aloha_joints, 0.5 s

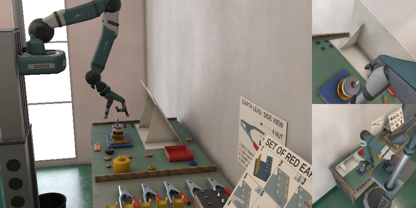R joints -5 64 138 -60 0, 392 47 149, 0 0 -100, 100 10 0, 70, tips 15 -12 123, 15 101 125, 6 43 75. Torso joints 903. Base. Camera 236 -1801 685, 18 95 -25, 98 -19 -1
[-0.094, 1.124, 2.410, -1.041, -0.001, 0.72, 0.015, -0.012, 0.123, 0.015, 0.101, 0.125, 0.006, 0.043, 0.075, 0.903, 0.000, 0.000, 0.000]

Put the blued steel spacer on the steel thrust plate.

[0.156, 1.140, 2.424, -1.099, -0.196, 0.45, 0.016, 0.009, 0.116, 0.015, 0.087, 0.120, 0.006, 0.043, 0.075, 0.903, 0.000, 0.000, 0.000]
